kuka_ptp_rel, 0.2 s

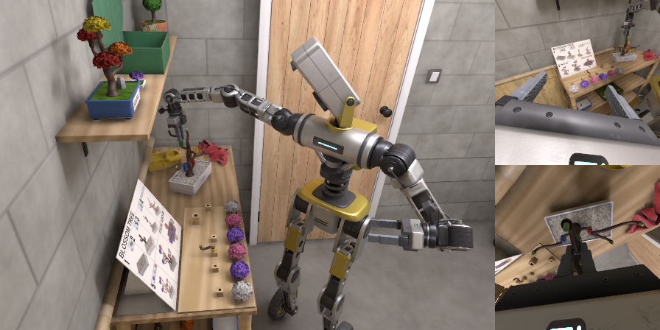R joints 36 100 -62 38 -63 89 4, 150 -750 256, -5 13 -99, -91 -41 -1, 14. L joints -10 40 41 122 -58 87 -67, 327 275 384, 35 -92 -19, -91 -28 -31, 110. Torso joints 476. Base. Camera 1139 466 1034, -67 -54 -51, -64 77 3

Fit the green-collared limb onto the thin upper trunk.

R: PTP_REL {A1 -0.03, A2 -0.18, A3 -1.03, A4 0.07, A5 0.79, A6 -0.76, A7 -0.12}
R: GRIP(0.0)
